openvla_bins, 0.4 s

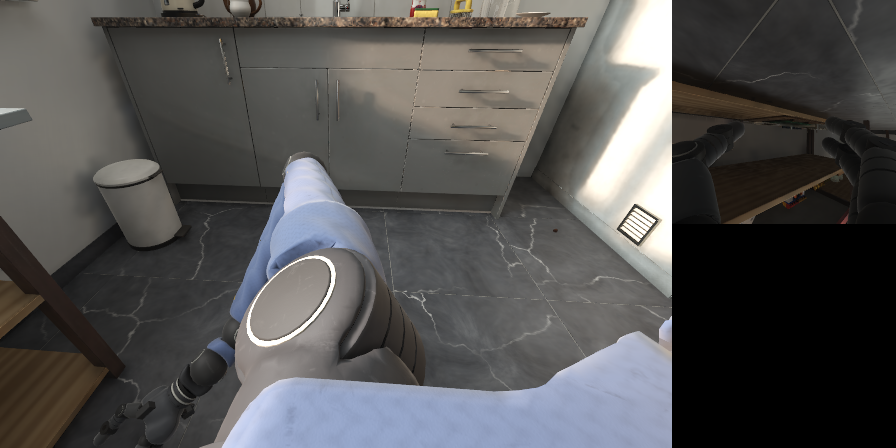R -471 495 569, -72 67 -20, 61 46 -65, 105, tips 0 -64 177, 15 64 178, -15 64 178. Base. Head -86 35. Camera 879, 0 -82 -58

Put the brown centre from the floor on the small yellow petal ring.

130 103 103 160 152 93 163 128 134 128 128 121 128 128 121 128 128 128 128 128 128
